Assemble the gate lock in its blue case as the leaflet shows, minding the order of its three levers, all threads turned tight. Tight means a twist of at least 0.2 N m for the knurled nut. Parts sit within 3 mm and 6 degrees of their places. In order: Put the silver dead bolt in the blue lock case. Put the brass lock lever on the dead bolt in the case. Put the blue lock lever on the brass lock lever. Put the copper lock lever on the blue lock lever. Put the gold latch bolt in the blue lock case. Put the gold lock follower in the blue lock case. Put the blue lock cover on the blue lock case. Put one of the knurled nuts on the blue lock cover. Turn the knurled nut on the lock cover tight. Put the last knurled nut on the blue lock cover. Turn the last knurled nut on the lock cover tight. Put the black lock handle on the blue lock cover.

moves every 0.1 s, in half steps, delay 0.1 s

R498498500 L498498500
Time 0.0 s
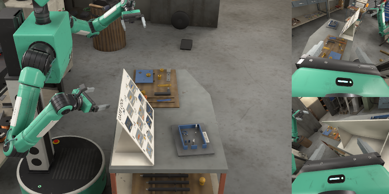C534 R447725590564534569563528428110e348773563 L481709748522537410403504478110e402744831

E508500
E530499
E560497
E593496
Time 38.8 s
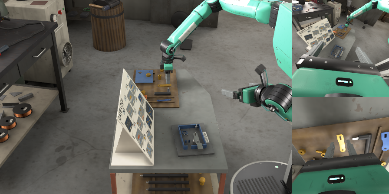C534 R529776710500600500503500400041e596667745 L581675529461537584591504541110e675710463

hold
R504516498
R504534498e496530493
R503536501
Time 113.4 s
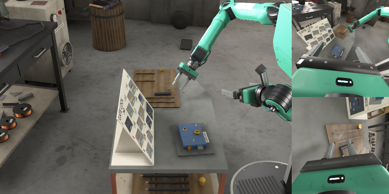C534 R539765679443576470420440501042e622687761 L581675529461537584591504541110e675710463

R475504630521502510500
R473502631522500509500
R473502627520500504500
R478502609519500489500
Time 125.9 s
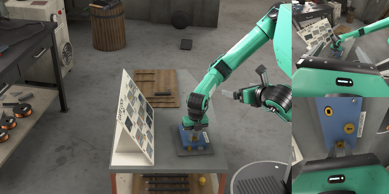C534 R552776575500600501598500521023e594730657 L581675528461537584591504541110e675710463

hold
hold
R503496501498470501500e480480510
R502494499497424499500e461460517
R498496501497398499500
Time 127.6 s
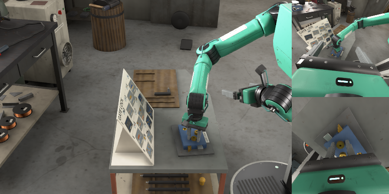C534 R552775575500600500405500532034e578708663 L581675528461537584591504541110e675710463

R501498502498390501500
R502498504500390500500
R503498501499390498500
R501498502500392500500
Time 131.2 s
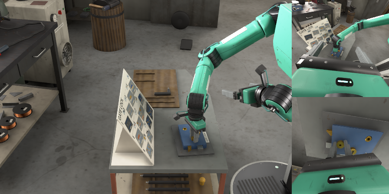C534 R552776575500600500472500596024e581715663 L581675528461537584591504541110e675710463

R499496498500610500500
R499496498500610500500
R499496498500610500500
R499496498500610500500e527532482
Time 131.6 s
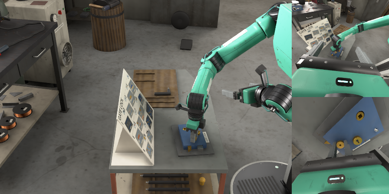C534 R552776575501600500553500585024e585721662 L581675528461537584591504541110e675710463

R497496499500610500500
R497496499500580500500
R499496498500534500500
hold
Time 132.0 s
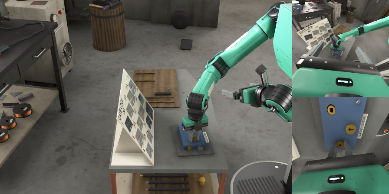C534 R552776575500600500597500525024e590727659 L581675528461537584591504541110e675710463

hold
R501498502500500500500
hold
hold
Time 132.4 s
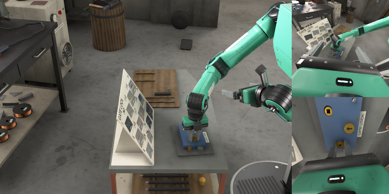C534 R552776575500600501598499521024e591727659 L581675528461537584591504541110e675710463

hold
hold
R501498502500500500500
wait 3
R501498502500498500510
hold
hold
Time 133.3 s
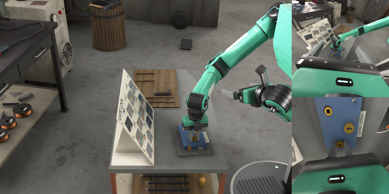C534 R552776575500600501598500521032e591727659 L581675528461537584591504541110e675710463

hold
R504498503498486501500
R503496501498442501500
R500496500498406501500
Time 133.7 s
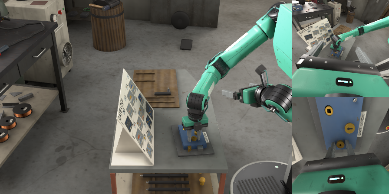C534 R552776575500600500597500526034e591727660 L581675528461537584591504541110e675710463

R500496500498392501500
R501498502500390500500
R502496504500390500500
R502496504498390501500
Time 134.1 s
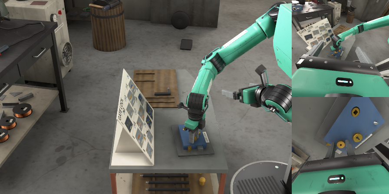C534 R552776575500600500551500586034e585720662 L581675528461537584591504541110e675710463

R501498502498390501500
R501498502498390501500
R501498502498390501500e487478500
R502498504500390500500
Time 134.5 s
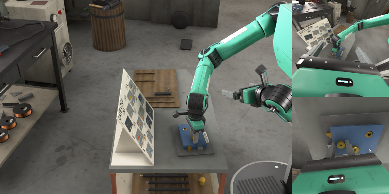C534 R552775575500600500469500595034e580714663 L581675528461537584591504541110e675710463

R504498503500390500500
R501498502498392501500
R501498502498392501500
R502496504500390500500
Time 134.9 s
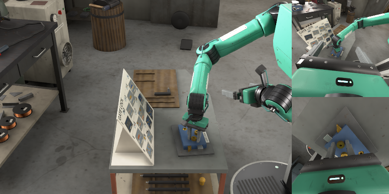C534 R552776575500600500408500540034e577708663 L581675528461537584591504541110e675710463

R504498503500390500500
R503498501498390501500
R501498502497390499500
R501498502500390500500e495486494
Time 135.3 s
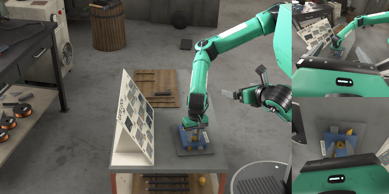C534 R552775575499600500409499458034e575703663 L581675528461537584591504541110e675710463

R502498504500390500500
R503496501500390500500
R501498502500390500500
R503498501500390500500
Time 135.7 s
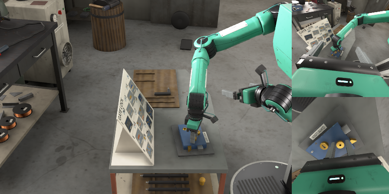C534 R552775575500600500471500404034e573699663 L581675528461537584591504541110e675710463

R502498504498390501500
R502498504498390501500
R500498504500392500500
R503498501500404500486
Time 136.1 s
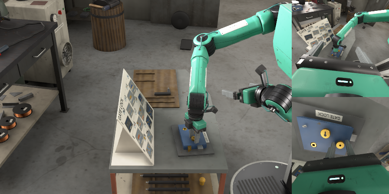C534 R552775575500600500553500415034e572695662 L581675528461537584591504541110e675710463

R503498501500446500500
R501498502500484500500
hold
R501498502500514500500
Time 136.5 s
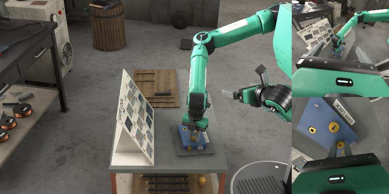C534 R552776575500600500585500447024e571693662 L581675528461537584591504541110e675710463

R501498502500558500495
R503498501500594500500
R503498501500608500500e508520503
R503496501500610500500
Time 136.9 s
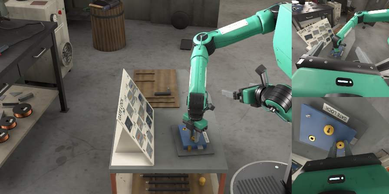C534 R552776575500600500558500418024e572694662 L581675528461537584591504541110e675710463

R503496501500610500500
R503496501500610500500
R503496501500610500500
R503496501500610500500
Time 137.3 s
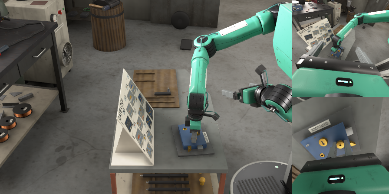C534 R552776575500600500477500403024e573698663 L581675528461537584591504541110e675710463

R503496501500610500500e511526499
R502496499499610498500
R502496499499610498500
R502496499500610500500
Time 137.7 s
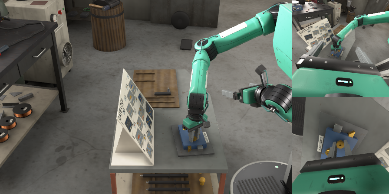C534 R552776575500600500417500444024e575703663 L581675528461537584591504541110e675710463

R502496499500610500500
R502496499500610500500
R502496499500610500500
R502496499500610500500e517528494
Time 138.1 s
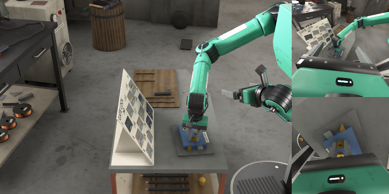C534 R552776575500600500406500535024e577708663 L581675528461537584591504541110e675710463

R500496500500610500500
R500496500500610500500
R500496500500610500500
R500496500500610500500
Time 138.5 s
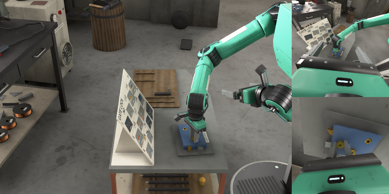C534 R552776575500600500464500593024e580714663 L581675528461537584591504541110e675710463

R500496500500610500500
R500496500500610500500
R500494500500610500500e524532486
R499494498500610500500
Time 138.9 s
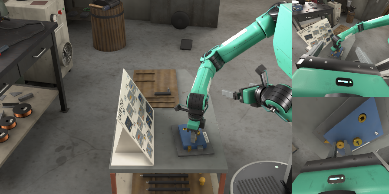C534 R552776575500600500546500589024e584719662 L581675528461537584591504541110e675710463

R499494498500610500500
R499494498500596500500
R500494500500554500500
hold
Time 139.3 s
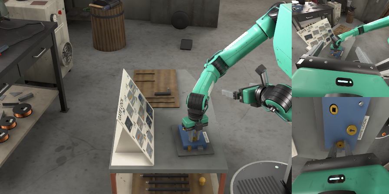C534 R552776575500600500593500536024e590726660 L581675528461537584591504541110e675710463

hold
R501498502500500500500
hold
hold
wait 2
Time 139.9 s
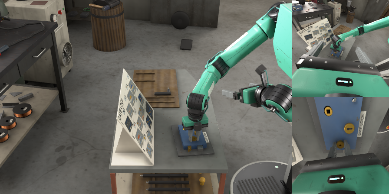C534 R552776575500600501598500521024e590727659 L581675528461537584591504541110e675710463

R501498502500500500500
hold
hold
hold
R501498502500500500510
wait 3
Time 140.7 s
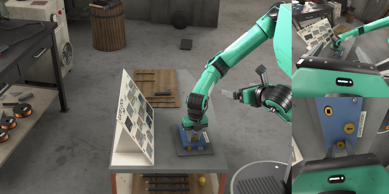C534 R552776575500600501598500521034e590727659 L581675528461537584591504541110e675710463

R503498501498482501500
R503496501498438501500
R501494502498404501500
R501494502498392501500
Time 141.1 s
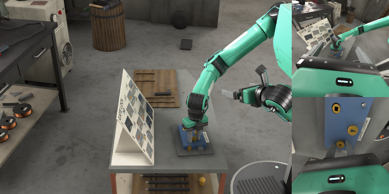C534 R552776575500600500586500551034e589725660 L581675528461537584591504541110e675710463

R501498502500390500500
R501498502500390500500
R504498503498390501500
R504498503498390501500
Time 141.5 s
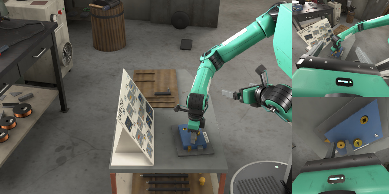C534 R552776575500600500519500598034e583718662 L581675528461537584591504541110e675710463

R502498504500390500500
R502498504500390500500
R501498502498392501500e488480499
R501498502498392501500
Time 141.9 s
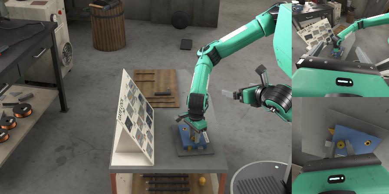C534 R552776575500600500439500579034e579711663 L581675528461537584591504541110e675710463

R501498502500390500500
R502496504500390500500
R503496501498390501500
R501498502498390501500
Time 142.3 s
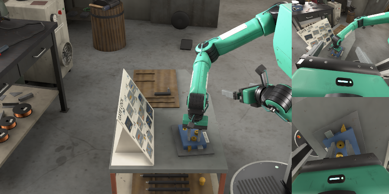C534 R552776575500600500400500507034e576706663 L581675528461537584591504541110e675710463

R502498504500390500500
R502498504500390500500
R503498501500390500500
R503498501500390500500
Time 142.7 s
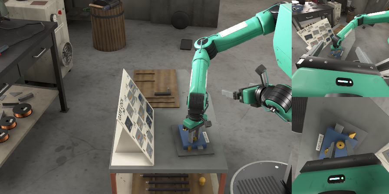C534 R552776575500600500429500430034e574701663 L581675528461537584591504541110e675710463

R503498501500392500500e497490495
R501498502500392500500
R502498504500390500500
R502496504500390500500
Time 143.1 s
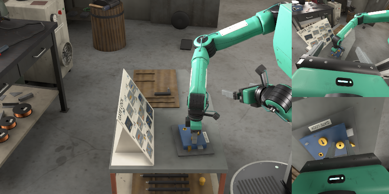C534 R552776575500600500505500400034e573698662 L581675528461537584591504541110e675710463

R502498504499390498500
R501498502497390499500
R501498502498408501486
R501498502501450502500
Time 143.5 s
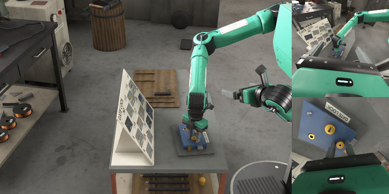C534 R552776575500600499577500436034e572694662 L581675528461537584591504541110e675710463

hold
hold
R504498503500518500500
R504498503500562500495
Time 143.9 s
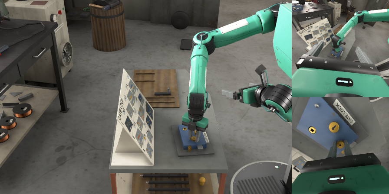C534 R552776575500600500584500445024e571693661 L581675528461537584591504541110e675710463

R504498503500596500500
R503498501500610500500
R503498501500612500500
R503498501499610498500
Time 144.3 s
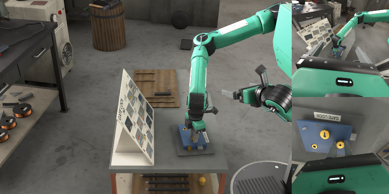C534 R552776575500600500527500404024e572695662 L581675528461537584591504541110e675710463

R503498501499610498500e509526500
R503498501500610500500
R503498501500610500500
R503498501500610500500
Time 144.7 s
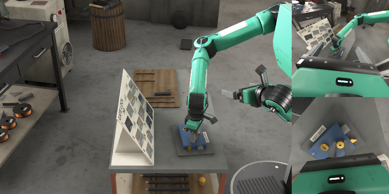C534 R552776575500600500446500416024e573699663 L581675528461537584591504541110e675710463

R503498501500610500500
R503498501500610500500
R503496501499610498500
R502496499499610498500e513528496
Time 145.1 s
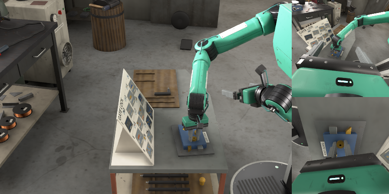C534 R552776575500600500401500485024e575703663 L581675528461537584591504541110e675710463

R502496499500610500500
R502496499500610500500
R502496499500610500500
R502496499500610500500
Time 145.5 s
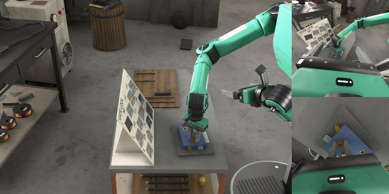C534 R552776575500600500423500564024e578709664 L581675528461537584591504541110e675710463

R502496499500610500500
R500496500500610500500
R500496500500610500500e522532491
R500496500500610500500
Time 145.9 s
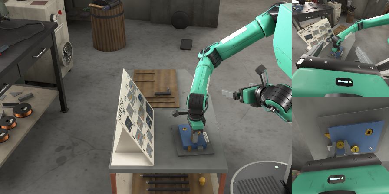C534 R552776575500600500497500600024e581714663 L581675528461537584591504541110e675710463

R500496500500610500500
R500496500500610500500
R500496500500610500500
R500496500500610500500
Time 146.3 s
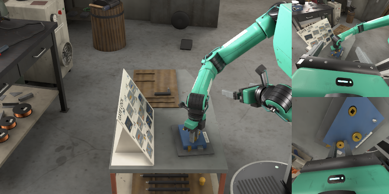C534 R552776575500600500573500568024e586721662 L581675528461537584591504541110e675710463

R500496500500592500500
R500496500498550501500
hold
hold
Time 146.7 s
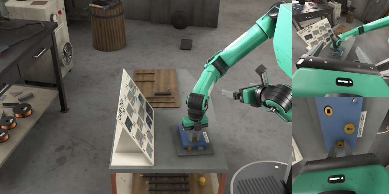C534 R552776575500600500598500521024e589726660 L581675528461537584591504541110e675710463

R500496500500498500510
hold
hold
hold
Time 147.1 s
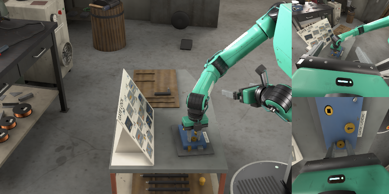C534 R552776575500600501598500522034e589726660 L581675528461537584591504541110e675710463

R502496504498498501500
R504496503498462501500
R504498503500416500500
R501498502500392500500
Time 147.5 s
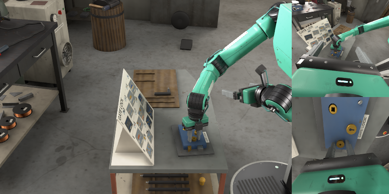C534 R552776575500600500591500542034e589725661 L581675528461537584591504541110e675710463

R499498503500388500500
R502498504498388501500e480474505
R504498503498388501500
R503498501498388501500
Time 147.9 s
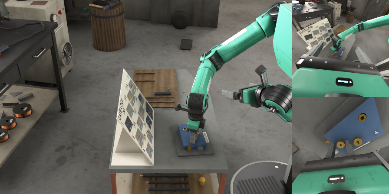C534 R552776575500600500527500596034e583718662 L581675528461537584591504541110e675710463

R501498502500388500500
R502498504500388500500
R502498504498388501500
R502498504498388501500
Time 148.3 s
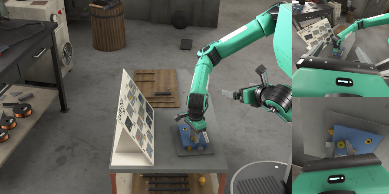C534 R552776575500600500445500583034e579712663 L581675528461537584591504541110e675710463

R501498502498388501500
R501498502500388500500e491480495
R503498501500388500500
R503498501498388501500
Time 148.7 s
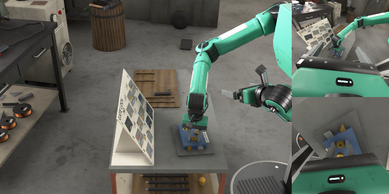C534 R552776575500600500401500512034e576706663 L581675528461537584591504541110e675710463

R502498504498388501500
R502498504500388500500
R503496501500388500500
R501498502500388500500
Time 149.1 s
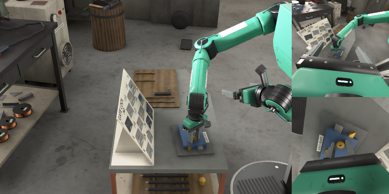C534 R552776575500600500426500433034e574701663 L581675528461537584591504541110e675710463

R501498502500388500500
R502498504498388501500
R502496504498390501480
R502498504500426500500
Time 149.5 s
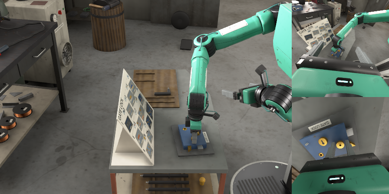C534 R552776575499600500503500400032e572697663 L581675528461537584591504541110e675710463

R503498501502472499500
hold
R501498502500502500500
R501498502500536500500
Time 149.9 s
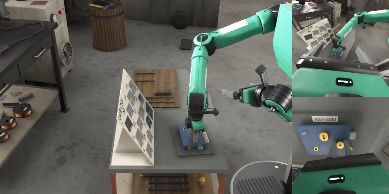C534 R552776575500600500526500403023e572695662 L581675528461537584591504541110e675710463

R501498502500576500500e507520501
R501498502500596500500
R501498502500602500500
R501498502500600500500
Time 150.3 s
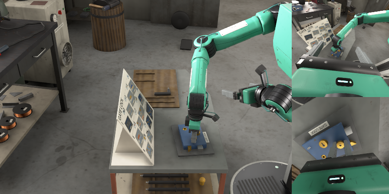C534 R552776575500600500469500405023e573698663 L581675528461537584591504541110e675710463

R501498502500600500500
R501498502499600498500
R501496502499600498500
R503496501502602499500
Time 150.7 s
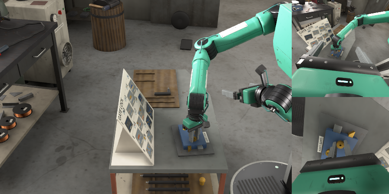C534 R552776575500600500411500454023e574702663 L581675528461537584591504541110e675710463

R503496501502602499500
R503496501500600500500e513526496
R503496501499600498500
R503496501499600498500
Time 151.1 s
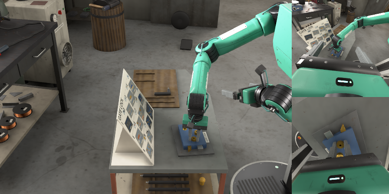C534 R552776575500600500404500529023e576706664 L581675528461537584591504541110e675710463

R503496501500600500500
R503496501500600500500
R503496501499600498500
R503496501499582498500
